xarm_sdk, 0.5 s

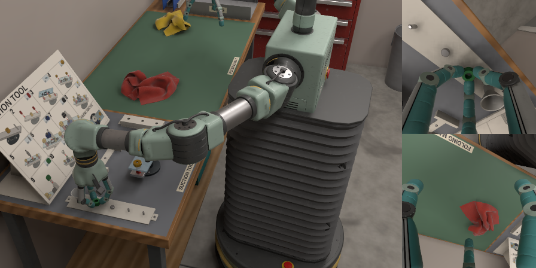R 410 -190 1058, 0 0 -100, 0 100 0, 142, tips 0 -82 147, 71 41 147, -71 41 147. L 453 597 823, 0 0 -100, 16 99 0, 16, tips 0 16 147, 15 -8 147, -13 -7 147. Base. Camera -156 1327 1784, 28 -73 -63, -93 -36 0
right.set_servo_cartesian([410.0, -190.3, 1058.5, -179.9, -0.2, -180.0])
right.set_gripper_position(850)
right.move_thumb(0.0, -81.8, 146.7)
right.move_index(70.7, 40.8, 146.7)
right.move_middle(-70.7, 40.8, 146.7)
left.set_servo_cartesian([453.1, 597.2, 822.5, 180.0, -0.1, 170.5])
left.set_gripper_position(95)
left.move_thumb(0.0, 15.6, 147.1)
left.move_index(14.7, -8.5, 146.8)
left.move_middle(-13.4, -7.3, 146.8)
base.move(0.0, 0.0, 0.0)

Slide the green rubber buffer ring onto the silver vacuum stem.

right.set_servo_cartesian([409.8, -190.8, 1058.5, -180.0, -0.2, -180.0])
left.set_servo_cartesian([448.2, 578.8, 885.8, 180.0, -0.1, 177.2])
left.set_gripper_position(7)
left.move_thumb(0.0, 10.6, 145.1)
left.move_index(8.2, -5.4, 144.1)
left.move_middle(-8.1, -4.6, 144.2)
base.move(-0.2, 0.1, 0.0)
